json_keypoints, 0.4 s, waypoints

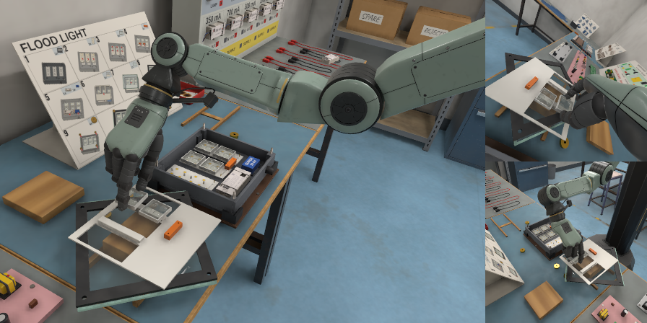R 682 285 81, 0 2 -100, -13 99 2, 8, tips 21 56 146, 28 114 151, 8 52 90, -13 48 80. Base. Camera 219 691 576, 42 -71 -57, -81 -58 13
{"arm": {"points": [681.5, 282.2, 200.7, 683.3, 270.9, 80.4, 679.7, 298.3, 80.9], "thumb": [21.5, 56.2, 146.2], "index": [28.1, 113.6, 151.0], "middle": [7.8, 52.3, 89.5], "ring": [-13.4, 48.4, 79.9]}, "base": [0.0, 0.0, 0.000]}

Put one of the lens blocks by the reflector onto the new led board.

{"arm": {"points": [693.3, 219.6, 222.1, 694.0, 212.6, 101.9, 691.8, 232.5, 102.4], "thumb": [23.1, 66.1, 142.2], "index": [27.5, 104.0, 152.1], "middle": [7.7, 52.7, 89.4], "ring": [-13.4, 48.4, 79.4]}, "base": [-0.1, 0.0, 0.000]}
